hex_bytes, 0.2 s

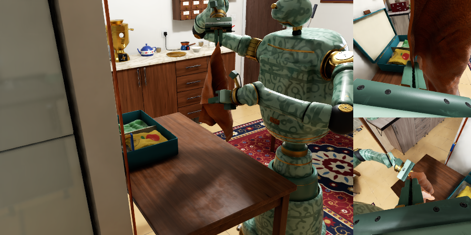R 160 209 1270, -9 65 -76, -99 1 12, 4. L 124 424 1178, -64 34 69, 77 34 55, 3. Base. Camera 1520, -2 38 92, 100 5 0

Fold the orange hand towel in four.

800800800800800800FFF800800800800800800FFF800800800
